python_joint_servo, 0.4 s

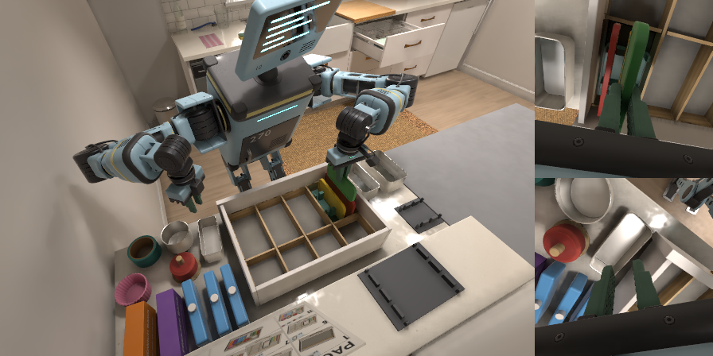R joints 132 91 -84 136 -72 107 -171, 296 -390 196, 0 0 -100, -62 79 0, 22. L joints 125 21 -85 100 101 -97 72, 455 50 191, 0 0 -100, -15 -99 0, 9. Torso joints 424. Base. Camera 825 -419 802, -60 32 -73, 52 85 -6
right.servo_j([2.312, 1.596, -1.461, 2.380, -1.265, 1.862, -2.979])
right.gripper.move(0.022)
left.servo_j([2.181, 0.370, -1.481, 1.752, 1.760, -1.690, 1.253])
left.gripper.move(0.009)
torso.move(0.424)
base.move(0.000, 0.000, 0.000)

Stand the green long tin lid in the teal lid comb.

right.servo_j([2.313, 1.595, -1.459, 2.380, -1.264, 1.863, -2.978])
left.servo_j([2.142, 0.302, -1.538, 1.818, 1.717, -1.607, 1.372])
left.gripper.move(0.007)
